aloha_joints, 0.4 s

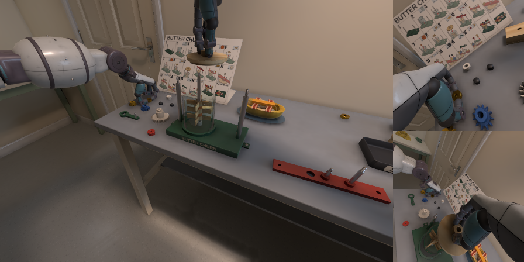R joints 152 12 -85 91 90 -73 44, 703 234 290, 0 0 -100, 78 63 0, 23, tips 21 35 153, 34 76 155, 9 80 154. L joints -27 106 58 87 92 -47 8, 805 587 -1, 0 0 -100, -100 9 0, 11, tips 24 -35 133, 26 -78 135, 9 -56 78. Torso joints 260. Base. Camera 260 40 372, 71 36 -61, 45 -89 0
[-0.474, 1.843, 1.011, 1.526, 1.607, -0.812, 0.141, 0.10, 0.024, -0.035, 0.133, 0.026, -0.078, 0.135, 0.009, -0.056, 0.078, 2.654, 0.214, -1.475, 1.580, 1.564, -1.270, 0.770, 0.19, 0.021, 0.035, 0.153, 0.034, 0.076, 0.155, 0.009, 0.080, 0.154, 0.260, 0.000, 0.000, 0.000]

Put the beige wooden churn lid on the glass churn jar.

[-0.475, 1.843, 1.010, 1.526, 1.608, -0.810, 0.139, 0.00, 0.026, -0.041, 0.131, 0.027, -0.072, 0.132, 0.009, -0.056, 0.079, 2.645, 0.189, -1.480, 1.599, 1.541, -1.261, 0.816, 0.07, 0.023, 0.048, 0.149, 0.033, 0.069, 0.153, 0.009, 0.074, 0.152, 0.261, 0.000, 0.000, 0.000]
